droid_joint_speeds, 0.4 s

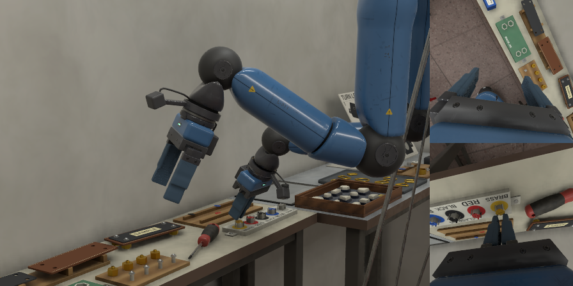R joints -23 -7 96 -19 -64 40, 477 -119 49, 50 -11 -86, 21 98 0, 9. L joints 30 -7 131 0 -100 -170, 402 401 231, 37 21 -91, 63 -77 8, 94. Torso joints 785. Base. Camera -159 1486 504, 39 -91 -16, -92 -40 -1

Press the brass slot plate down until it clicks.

[0.00, 0.00, -0.02, 0.00, 0.02, 0.01, 0.90, 0.00, 0.00, 0.00, 0.00, 0.00, 0.00, 0.00, 0.000, 0.000, 0.000, 0.000]
